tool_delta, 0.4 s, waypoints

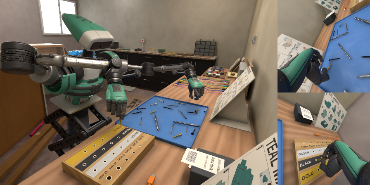R -63 312 594, -3 99 -10, 28 -8 -96, 0, tips 18 36 106, 19 52 108, 6 44 66, -10 42 59, -22 41 53. L 346 357 949, 10 99 -14, -17 15 97, 12, tips 18 -28 106, 17 -66 108, 6 -44 74, -9 -40 66, -21 -39 59. Base. Camera 426, 1 32 95, 100 -4 0

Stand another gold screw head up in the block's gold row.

R485511525500496512501t500503499i500497498m500500500r500499501l500500500 L450502531482512455500t500500500i501501500m500500500r500500499l500499499 B500500500
